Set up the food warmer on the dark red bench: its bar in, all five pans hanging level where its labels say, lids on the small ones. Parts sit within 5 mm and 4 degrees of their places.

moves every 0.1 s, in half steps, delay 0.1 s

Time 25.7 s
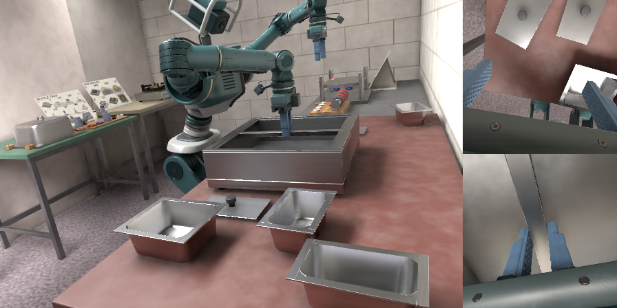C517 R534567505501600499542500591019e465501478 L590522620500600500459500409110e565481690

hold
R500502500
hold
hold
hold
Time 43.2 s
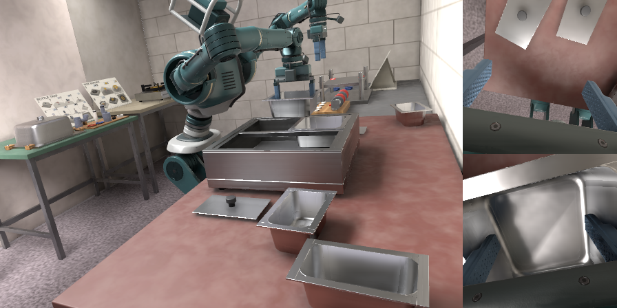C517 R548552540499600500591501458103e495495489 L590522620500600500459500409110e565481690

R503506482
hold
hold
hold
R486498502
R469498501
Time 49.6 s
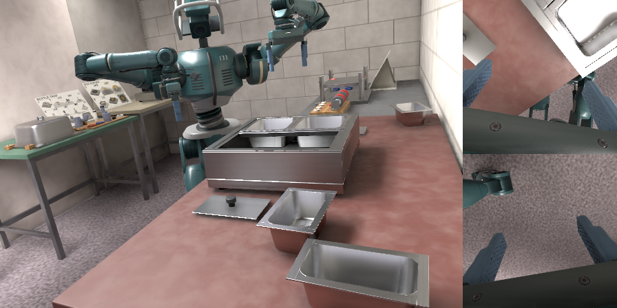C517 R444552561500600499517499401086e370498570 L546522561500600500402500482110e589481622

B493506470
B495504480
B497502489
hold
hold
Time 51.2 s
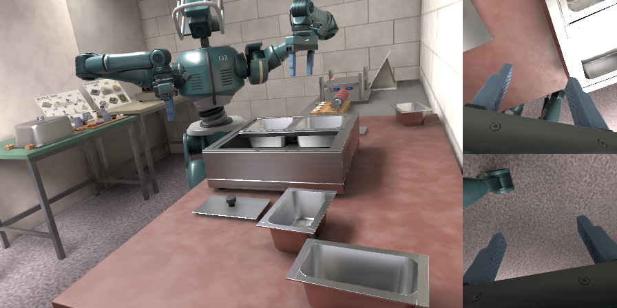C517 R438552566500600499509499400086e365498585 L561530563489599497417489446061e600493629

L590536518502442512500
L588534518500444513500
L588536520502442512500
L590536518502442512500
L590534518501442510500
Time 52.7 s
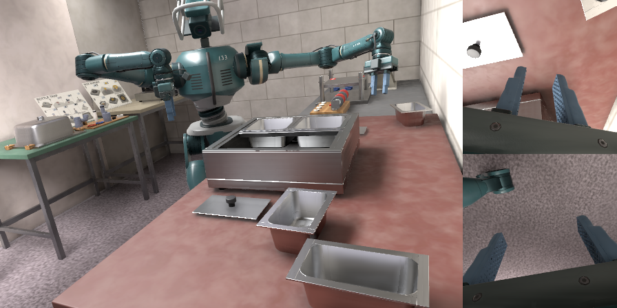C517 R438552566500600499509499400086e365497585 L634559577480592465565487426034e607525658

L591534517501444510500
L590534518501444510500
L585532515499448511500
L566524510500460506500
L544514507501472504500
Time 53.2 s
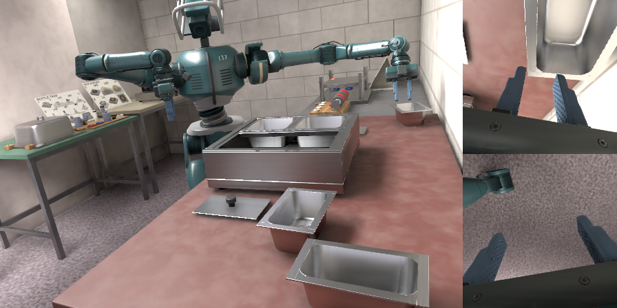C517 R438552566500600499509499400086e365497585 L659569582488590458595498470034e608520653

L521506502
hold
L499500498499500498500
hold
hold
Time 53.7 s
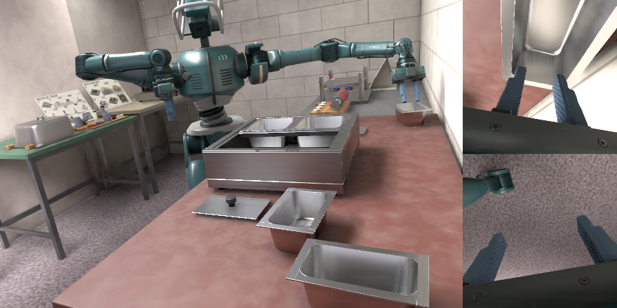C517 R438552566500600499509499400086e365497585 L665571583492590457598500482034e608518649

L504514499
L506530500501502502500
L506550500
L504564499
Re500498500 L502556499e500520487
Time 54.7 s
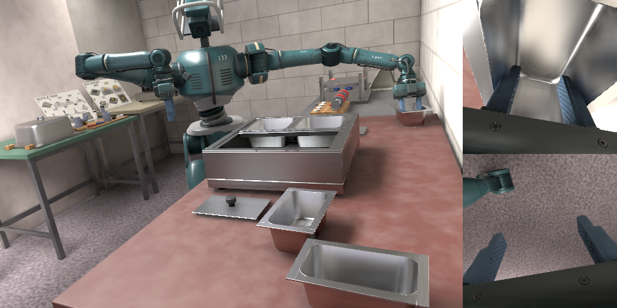C517 R438552566500600499509499400086e365497585 L666586582491590457598500481049e608521642

hold
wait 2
L500492500499500498500
L497478499
L487458492
L471446480
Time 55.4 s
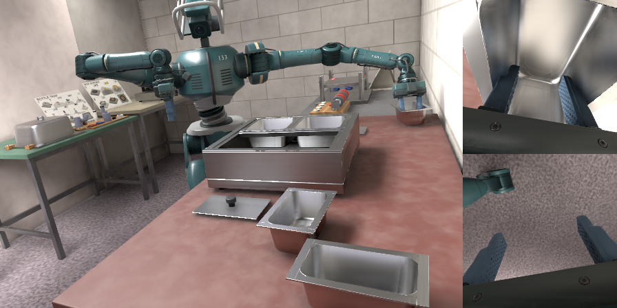C517 R438552566500600500509500400086e365497585 L666584582492590457598500481049e608520644

L446448461500502500500
L424456445500504500500
L409458439500506500500
L407458439
L409458437500504500500
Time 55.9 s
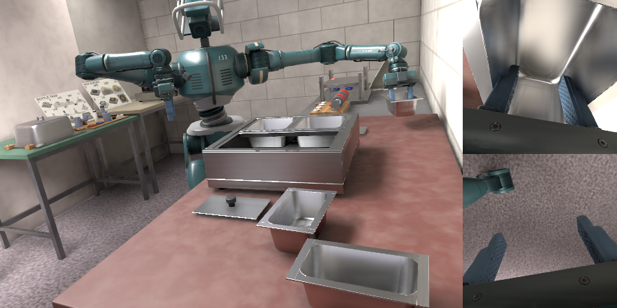C517 R438552566500600500509500400086e365497585 L650572571491590457598499479049e608520653

L405458434501506502500
L405458434501506502500
L407460437500506500500
L407460437
L409460437501504502500e494474454
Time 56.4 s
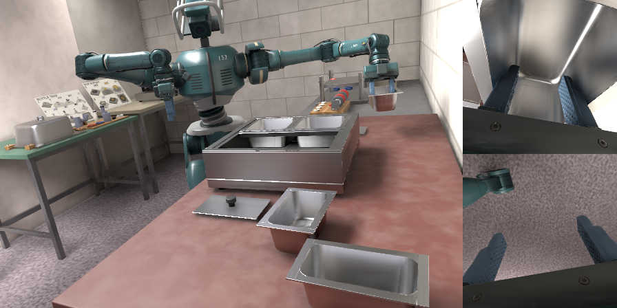C517 R438552566500600499509499400086e365497585 L622559552489590458597499474049e608516646

L405462434499506503500e493466444
L404462434498506501500
L402470435500506500500
L404478434500506500500
L403484432500504500500
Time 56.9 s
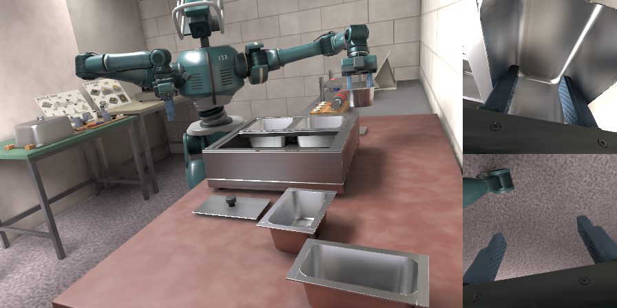C517 R438552566500600499509499400086e365497585 L598550536487590459595500470049e605509633

L401488433500504500500
L401492433501506502500e461472424
L401498433501506502500
L404500434500504500500
L399500433500504500500
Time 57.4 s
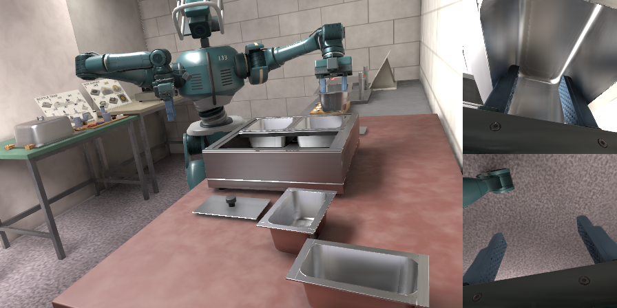C517 R438552566500600499509499400086e365497585 L571548517485591460594500466049e596502612

L401500433500506500500
L401500433498506501500
L401500433498504501500
L404498436500504500500
L409500439500504500500
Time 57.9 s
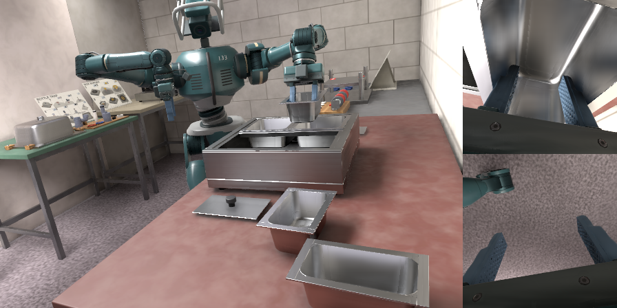C517 R438552566500600499509499400086e365497585 L544548498483591461592501461049e577501591

L422500445500504500500
L446498461
L467500477497502499500
L486498490
hold
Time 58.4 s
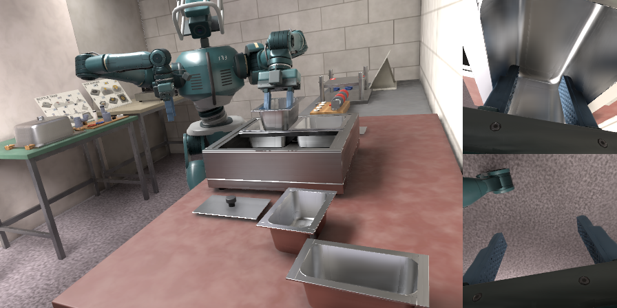C517 R438552566500600499509499400086e365497585 L525548486482591462591500458049e557504578

hold
hold
hold
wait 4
L488500502
L472502505
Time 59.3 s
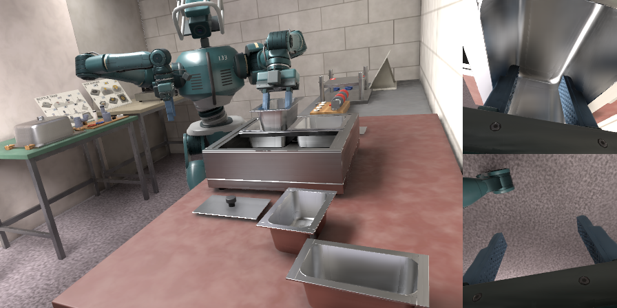C517 R438552566500600499509499400086e365497585 L525548485482590461591500458049e556504578

L448504508
L430506510e476490497
L416508512499500503500e470488493
L414508513
L426514511
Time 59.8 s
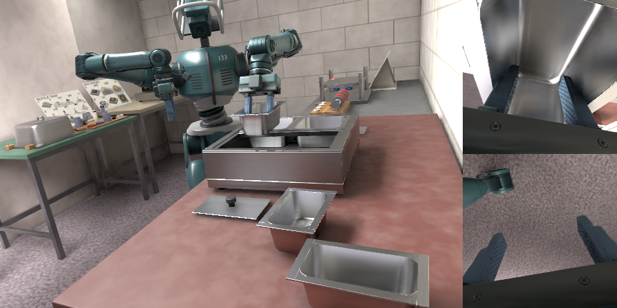C517 R438552566500600499509499400086e365497585 L509549487482590461591501458049e551502577

L444522507
L468542506
L489560504
L498566501
L500560500
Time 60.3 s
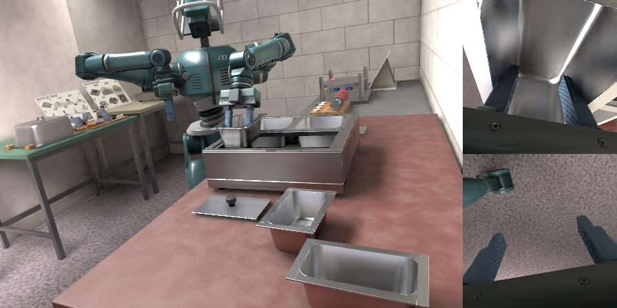C517 R438552566500600499509499400086e365497585 L497559489481590461591501459049e546505575

L498546501
L499530503
L499516503
L499508503
L498504501
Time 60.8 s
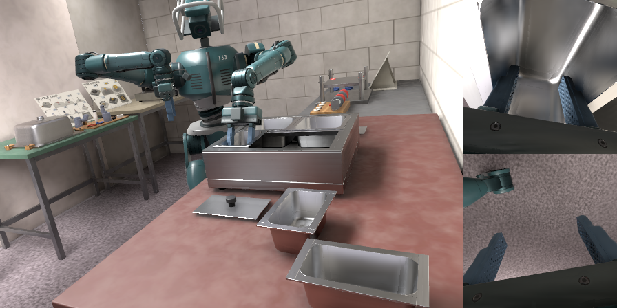C517 R438552566500600499509499400086e365497585 L497570489481590461591501459049e546511574

L498504501500500500490
L500506500500500500490
L500506500500500500490
hold
hold
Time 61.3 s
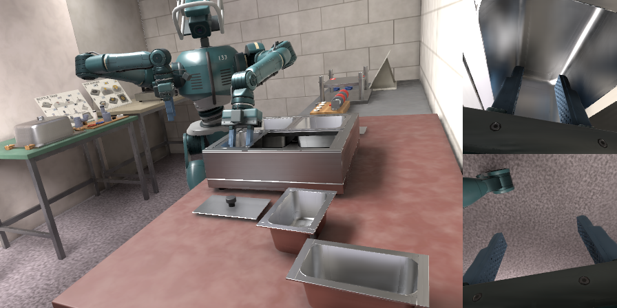C517 R438552566500600499509499400086e365497585 L496572489481590461591501459037e545511574

hold
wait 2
L500488500
L500470500
L501448502
L501434508
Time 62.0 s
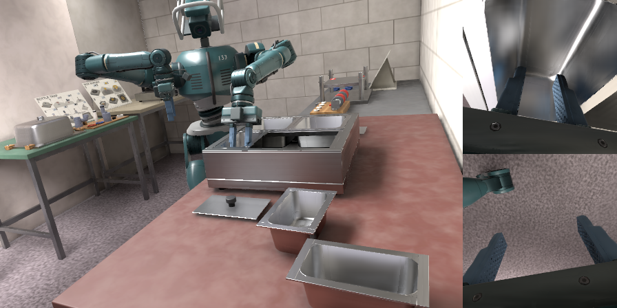C517 R438552566500600499509499400086e365497585 L496567489481590461591501459034e546508574

L505438530
L511452555
L515464573e563448534
L513472580
L510482564500500500500
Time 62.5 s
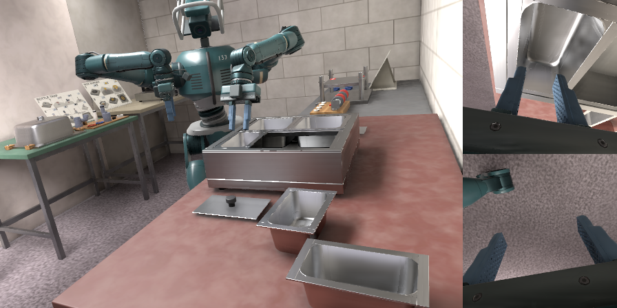C517 R438552566500600500509500400086e365497585 L498554500482590460591500459034e556498580

L508490539
L504498518
hold
hold
L500500500
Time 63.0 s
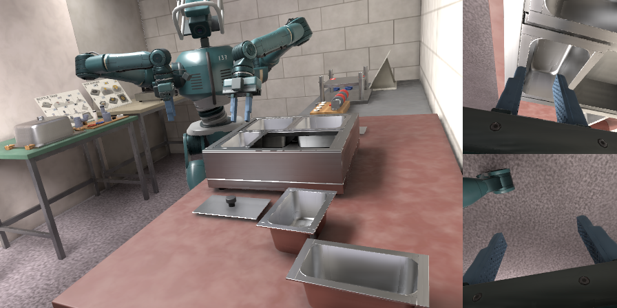C517 R438552566500600499509499400086e365497585 L500552510482590460591500459034e563493584

hold
B501499501
B503497504
B505494508
B507491513
B510488517
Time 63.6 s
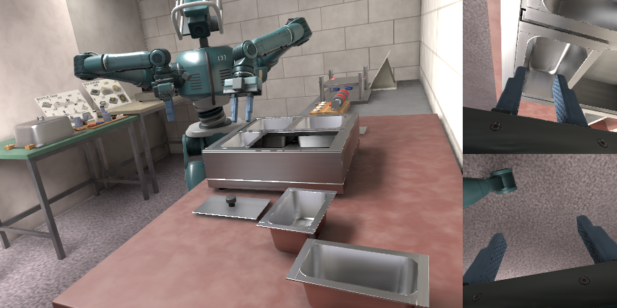C517 R438552564500600499511499401086e365497582 L501552509482590460592500460034e562493584

B513485521
B516483526
B518480529
B521477533
B523475536
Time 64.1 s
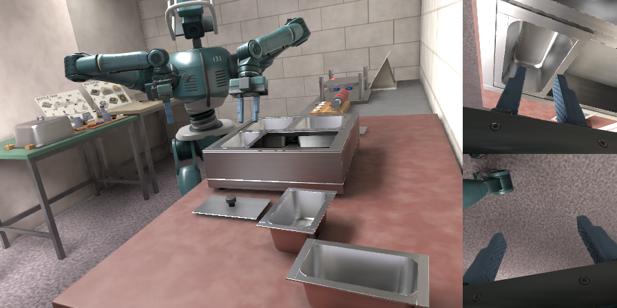C517 R439552552500600499520499402086e364497565 L506552503486590459595501469034e561493584

B525473539
B527471543
B528470546
B530468547
B531466549
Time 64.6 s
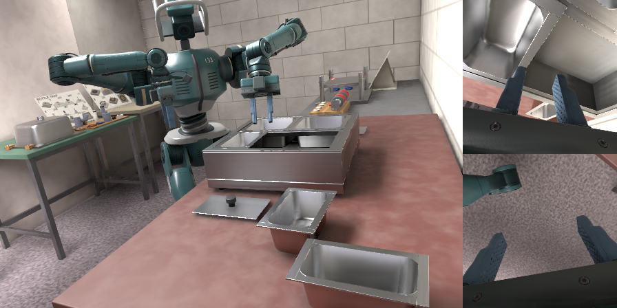C517 R442552531500600500535499407086e366497533 L517552494493590457599500485034e558493582

B532466551
B534465554
B535464554
B535463554
B535463555
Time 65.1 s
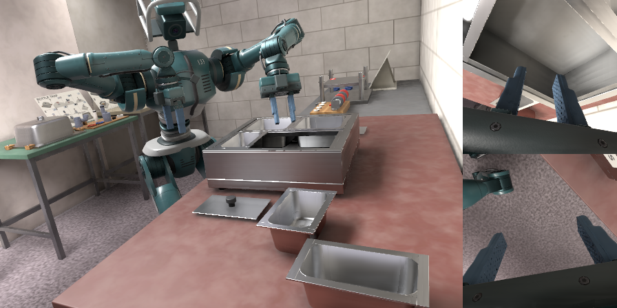C517 R452552507500600500553500416086e377497493 L533552485502590456600500505034e555493580

B535463556
B535463555
B534463554
B533464553
B533465553
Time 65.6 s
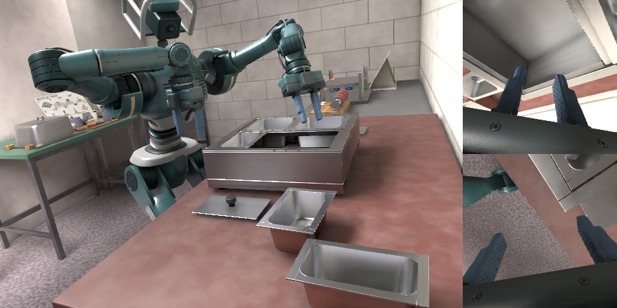C517 R466552484500600500570500429086e396497455 L550552479511590458597500526034e552493577

B532466551
B531467549
B530468546
B527470543
B526472541
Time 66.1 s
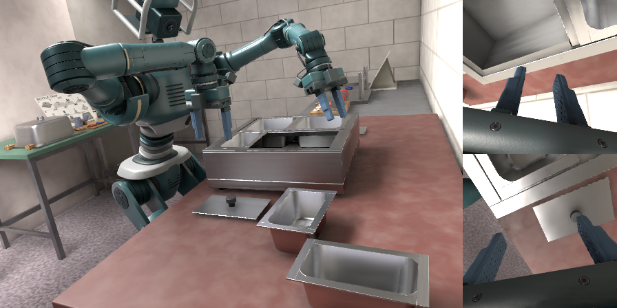C517 R483552466500600500582500443086e420497424 L566552477519590460590500543034e550493574

B523475538
B521477534
B519478531
B517481527
B514484523
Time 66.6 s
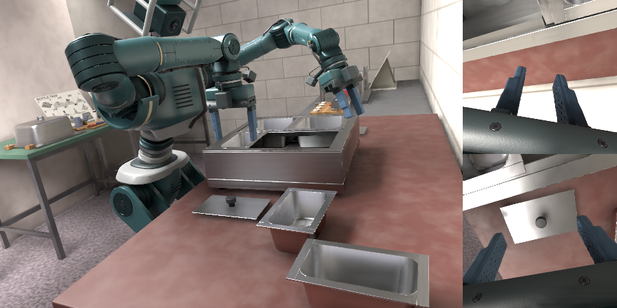C517 R497552455500600500589500455086e441497405 L578552478524590463583500555034e549493571

B512487519
B509490515
B506493511
B503496506
hold
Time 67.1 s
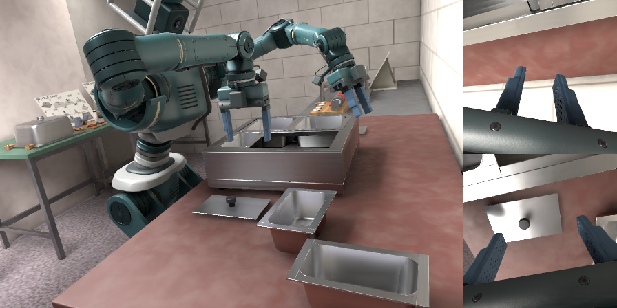C517 R504552452500600500592500460086e452497397 L583552479526590465580500560034e548493570

hold
hold
hold
R505502488501506497460 L503500516501498502514
R512506471501514496460 L507498536503496503500
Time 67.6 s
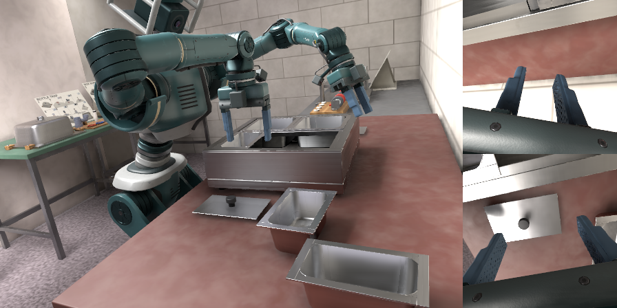C517 R504552451501600500592499460086e453497396 L583552479526590465580501560034e548493570

R520512445502526493460 L515496567506492505500
R530516421503538491460 L521496594507490508500
R537518404504546486500 L525498612509488510500
R542520394505550484500 L524500616510486512500
R542522388505552484500 L521500598507488510500
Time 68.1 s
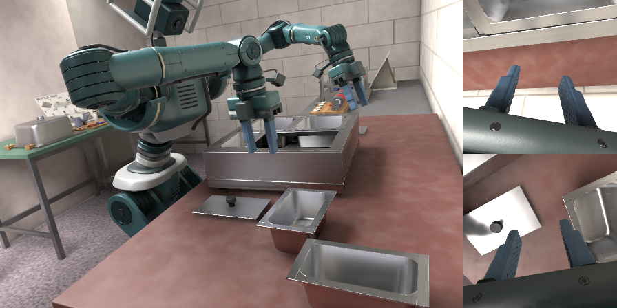C517 R512556432510599502573493432043e443503392 L588551502523594473574502567048e547493584

R541522386503552484500 L515500575506492506500e488496542
R543522385503552484500 L512500557506494505500e490496528
R543522385503552484500e489512497 L511502553506494505500
R542520388503552484500e497506499 L517508572507490508500
R542520388503552484500e506504500 L523514598509488510500
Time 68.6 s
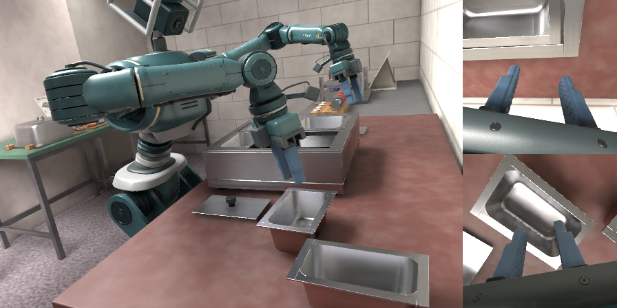C517 R523562400525597498531490405035e435509390 L592551522518596479568503573048e544494597

R542520388503550484500 L525524612509488510500
R544518387503550484500 L525534618510486512500
R543520385505552484500 L524544621510484512500
R542520388503552484500 L522552617512486511500
R538518396503548484500 L522556615512486511500
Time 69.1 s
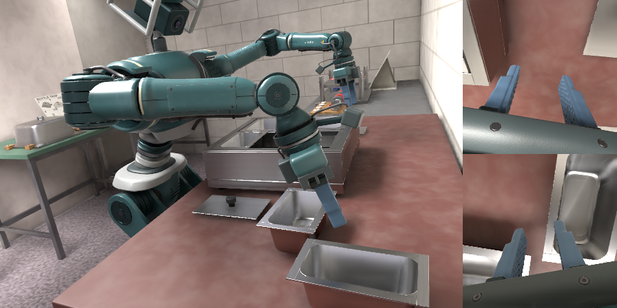C517 R534568369535593489482495402035e441512391 L598560553510599489558503582048e540500610

R536514409501542485500 L521560611510484512500e492520521
R527510435501530489500 L521556605509486510500
R518506463500518494500 L519548593509488510500
R509502482499510496500 L514536569508490506500
R505498496499504498500 L508522539505494503500
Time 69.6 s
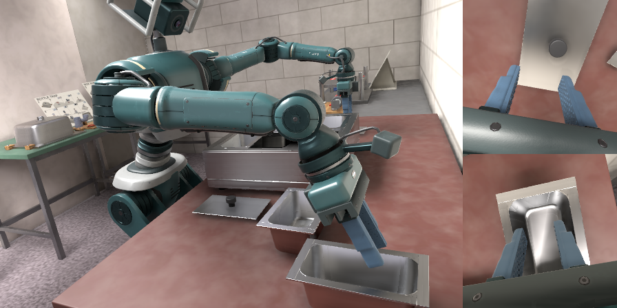C517 R541571351538590480453500411035e451515393 L604575581501600499547501588048e538506616

L504510518503498501500
hold
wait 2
R500500500 L500498500
R500502500
R500514500
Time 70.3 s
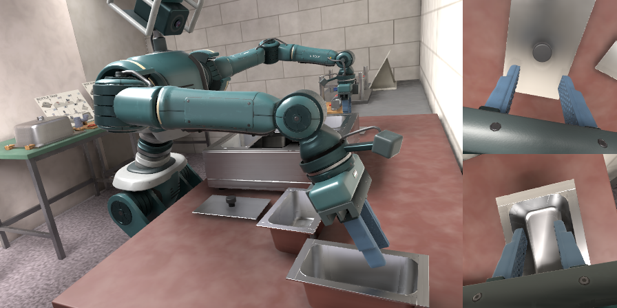C517 R541571351539590479453500412035e452515393 L605577584500600500545500589048e538508616

R500528500
R498550501
R497564499
R497556499
R500538500500500500521
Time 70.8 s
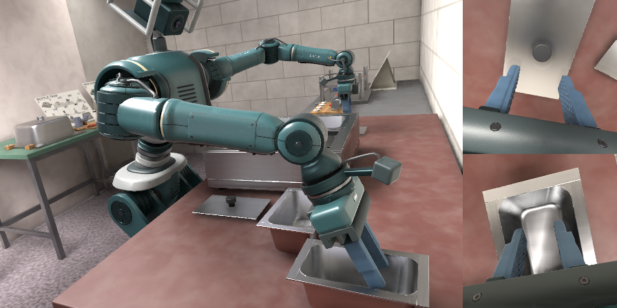C517 R541581350538590479453500412035e453519393 L605577584500600500545500589048e538508616

R500520500
R500512500
R500506500
hold
hold
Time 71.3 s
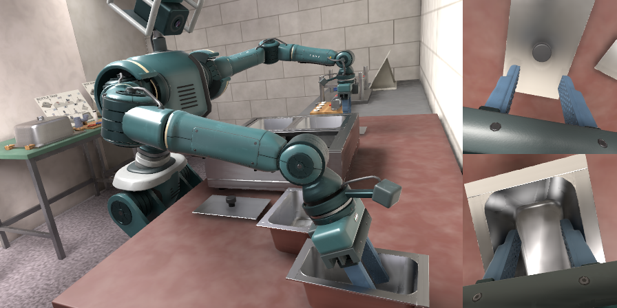C517 R541587350538590479453500412049e454521393 L605577585500600500545500589048e538508616

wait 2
R498492501
R499476503
R500440515499492498500
R502414533500480500500
R505404555500468500500e473456496
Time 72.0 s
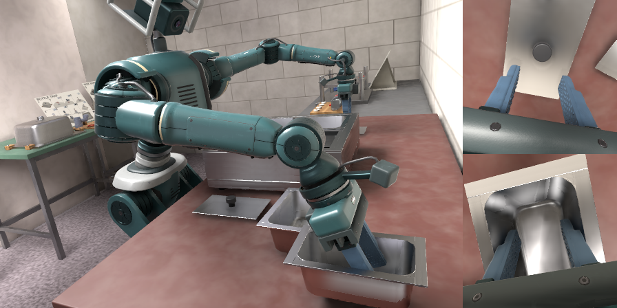C517 R541575354540590482459500409049e450517392 L605577584500600500545500589048e538508616

R506406578502460499500e473458496
R505416595502456499500e472474496
R507428607500456500500e479480498
R505450616501456502500e492484501
R506466626503454501500e496488501
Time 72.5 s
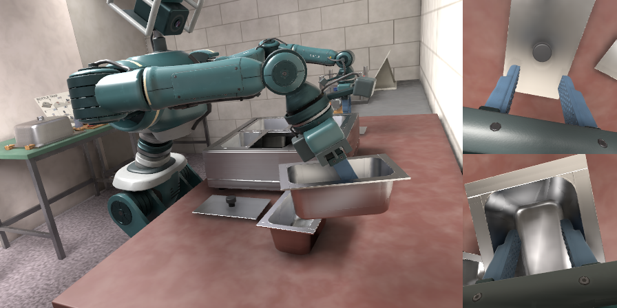C517 R542556377544590497493499400049e444510391 L605577584500600500545500589048e538508616

R505484628502454499500
R504494631500454500500
R502498632501456502500
R502498632503456501500
R502500632502454499500e532492509
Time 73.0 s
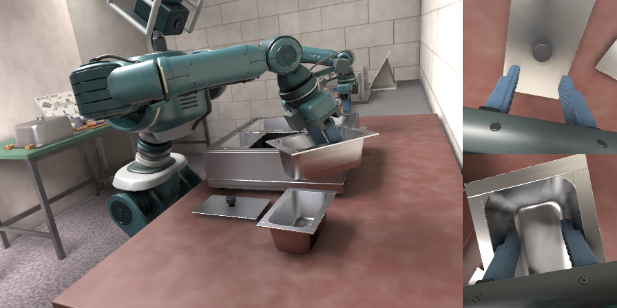C517 R543552412541590515535499407049e446508392 L605577584500600500545500589048e538508616

R503500629500454500500e544490513
R503498629500454500500e552490517
R501498628503456501500
R500498626503456501500
R500500624500456500500
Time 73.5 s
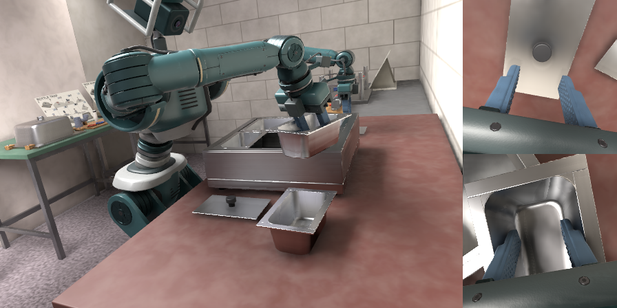C517 R543552451529590532574500433049e461506397 L605577584500600500545500589048e538508616

R500500618500460500500
R500498605502464499500
R500498573502474499500e543494528
R501498544500484500500
R500498521
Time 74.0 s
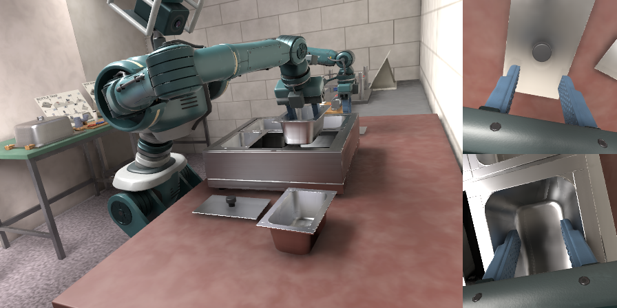C517 R543552474519590539590500456049e474506405 L605577584500600500545500589048e538508616

R500500506500498500500
hold
hold
R511498503
R526500509
R538506515
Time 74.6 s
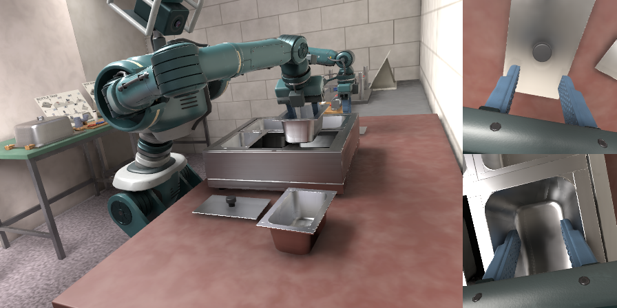C517 R544552476518590539591500458049e477505406 L605577584500600500545500589048e538508616

R543514518
R531536513499502498500
R512558505
R501564502
R498560501
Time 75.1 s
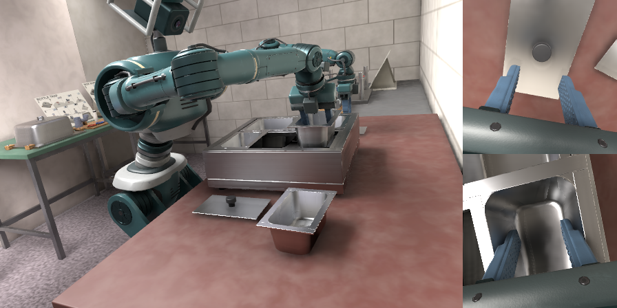C517 R553560480519590539591499458049e483509411 L605577585500600500545500589048e538508616

R500546500
R499532498
R501518497
R504508499
R502504499
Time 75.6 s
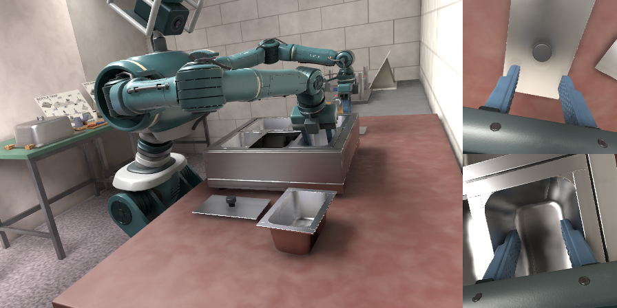C517 R553572479519590539591499458049e484515411 L605577584500600500545500589048e538508616

R500504500500500500490
R500506500500500500490
R500508500500500500490
R500504500500500500495
hold
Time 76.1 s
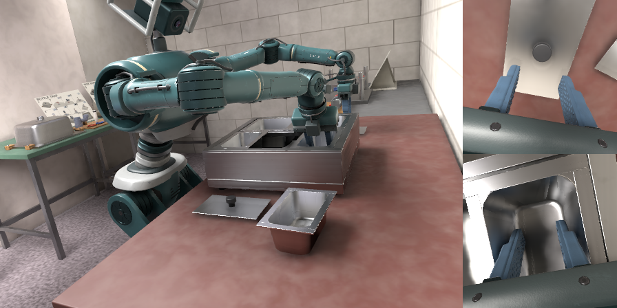C517 R553573479519590539591499458034e484516411 L605577584500600500545500589048e538508616

hold
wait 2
R500486500
R499468498
R499446496
R497432490e491460497
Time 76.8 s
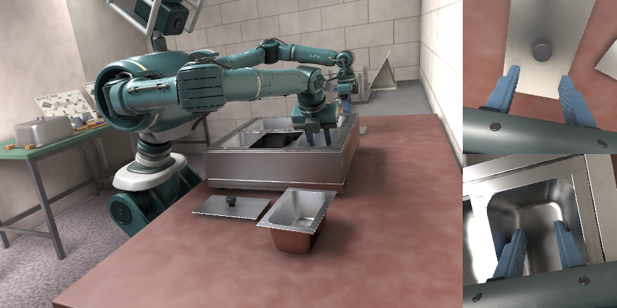C517 R553570479519590539591499458034e484514411 L605577584500600500545500589048e538508616

R487440466495500504500e482464489
R476456438490502507500e471470480
R468468412486502509500
R460472395482502510500
R462476399482502510500
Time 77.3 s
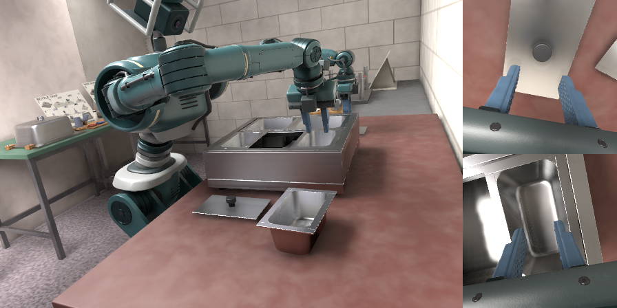C517 R548556467516593533590500457034e477505407 L605577584500600500545500589048e538508616

R466480414486502509500
R476488436490502507500
R484500457491502505500
R484518455489502506500
R477536442487500506500
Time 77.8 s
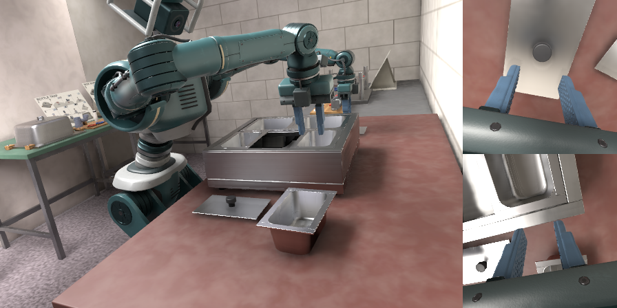C517 R540552446510597521589500455034e467503401 L605577584500600500545500589048e538508616

R469552424485502507500e472508484
R463562411482504510500
R466562412482502510500
R469556424484502509500
R479540446489502506500
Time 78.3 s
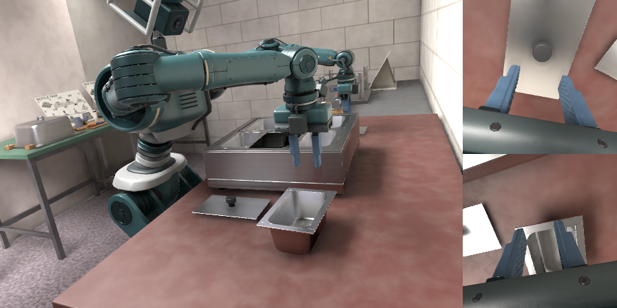C517 R532565425503600507588500453034e460506397 L605577584500600500545500589048e538508616

R487524466493502504500
R493510485
R499502496498500501500
R500500500
hold
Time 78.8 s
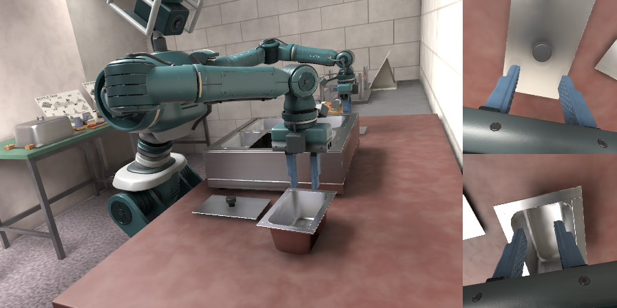C517 R529572416500600500588500452034e457508395 L605577585500600500545500589048e538508616

R500500500
R498506494
R493514485
R485528473
R483538466
R486548469
